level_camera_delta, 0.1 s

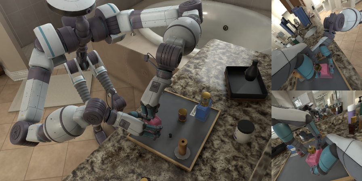R -8 750 569, 65 61 46, 58 0 -82, 67, tips 21 13 153, 30 100 154, 5 101 154. L -4 691 570, -1 100 -1, 51 2 86, 16, tips 19 -32 153, 25 -82 155, 9 -55 88. Camera 809, -7 69 72, 99 10 0

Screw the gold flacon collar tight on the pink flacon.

R500500500500500500485t501518498i500488499m500493499 L500500500500500500484t504484497i500516496m500500500
